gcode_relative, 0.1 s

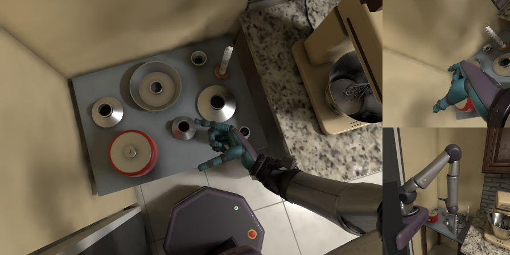R 400 -123 1134, 46 89 1, 86 -45 -25, 72, tips 15 -12 123, 16 105 124, 6 43 74, -10 40 66, -22 39 60. Base. Camera 345 -60 1803, 15 -9 -98, -52 -85 0

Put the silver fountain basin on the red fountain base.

G91 G1 X4.4 Y6.6 Z-7.9 A-1.0 B1.3 C-1.0 S68.4
M100 (thumb) 0.2 3.6 0.9
M100 (index) -0.1 -4.2 0.6
